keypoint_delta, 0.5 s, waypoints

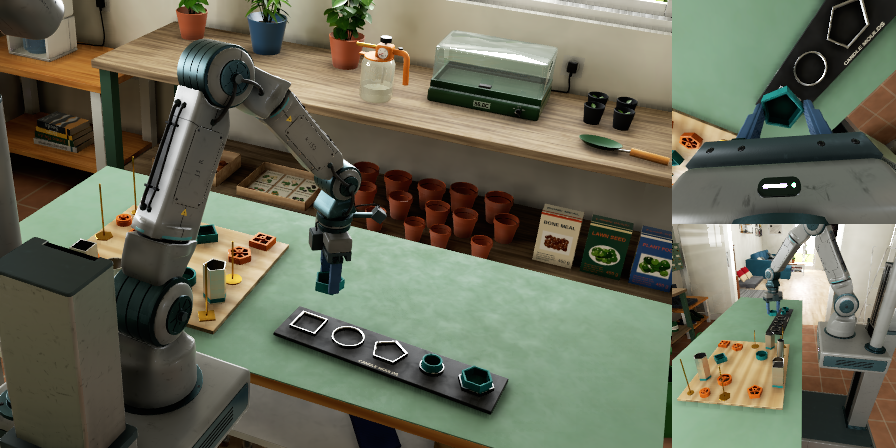R 44 925 1421, -1 100 0, 25 0 -97, 56. Base. Camera 1047, 3 49 87, 100 -6 0

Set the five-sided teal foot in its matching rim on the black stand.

R611536419509500492494500510 B500500500
